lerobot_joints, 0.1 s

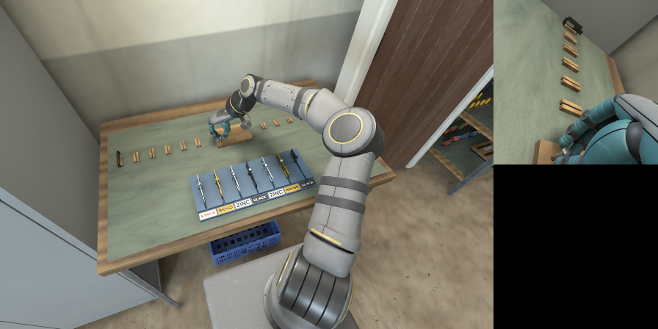R joints 47 57 63 81 -19 48 -58, 571 34 47, -1 1 -100, 49 87 0, 5, tips 12 29 105, 20 48 105, 6 45 105. Torso joints 507. Base. Camera 11 134 622, 58 -20 -79, -32 -95 0
{"j1.pos": 46.9, "j2.pos": 57.1, "j3.pos": 62.5, "j4.pos": 81.4, "j5.pos": -18.6, "j6.pos": 47.7, "j7.pos": -57.6, "grip.pos": 6, "thumb_x.pos": 12.1, "thumb_y.pos": 28.9, "thumb_z.pos": 104.8, "index_x.pos": 19.9, "index_y.pos": 47.6, "index_z.pos": 105.0, "middle_x.pos": 5.8, "middle_y.pos": 44.9, "middle_z.pos": 105.2, "t1.pos": 507.0, "forward.pos": 0.0, "left.pos": 0.0, "turn_left.pos": 0.0}

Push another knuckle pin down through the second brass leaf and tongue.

{"j1.pos": 47.3, "j2.pos": 55.6, "j3.pos": 63.4, "j4.pos": 81.2, "j5.pos": -18.0, "j6.pos": 49.0, "j7.pos": -57.0, "grip.pos": 0, "thumb_x.pos": 13.1, "thumb_y.pos": 33.1, "thumb_z.pos": 103.9, "index_x.pos": 20.0, "index_y.pos": 44.4, "index_z.pos": 105.2, "middle_x.pos": 4.8, "middle_y.pos": 45.7, "middle_z.pos": 105.1, "t1.pos": 507.0, "forward.pos": 0.0, "left.pos": 0.1, "turn_left.pos": 0.0}
